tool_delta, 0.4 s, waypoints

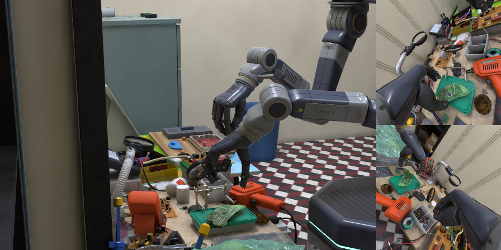R 110 395 1612, -10 99 -6, -77 -12 -62, 0, tips 14 43 124, 22 53 125, 4 51 125, -12 50 122, -27 53 109. L 91 456 1372, -3 100 1, 90 3 -44, 61, tips 15 -9 125, 24 -85 125, 6 -85 125, -10 -40 66, -22 -39 60. Base. Camera 903, 0 23 97, 100 2 0

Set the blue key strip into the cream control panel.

R500500500500500500501t501503499i499497499m500499500l500500500 L486493558500500500500t500500500i499500501m500501500r500500500l500500500 B500500500
